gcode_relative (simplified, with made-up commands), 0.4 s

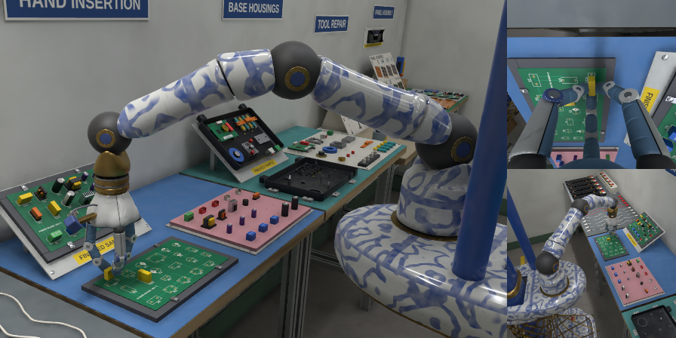R 470 460 33, 0 0 -100, 94 -35 0, 9, tips 0 -12 146, 12 7 147, -10 6 147. Base. Camera -248 958 510, 60 -74 -31, -77 -64 5

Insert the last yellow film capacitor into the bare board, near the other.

G91 G1 X0.2 Y0.0 Z-9.6 A0.0 B0.0 C-1.0 S0.0
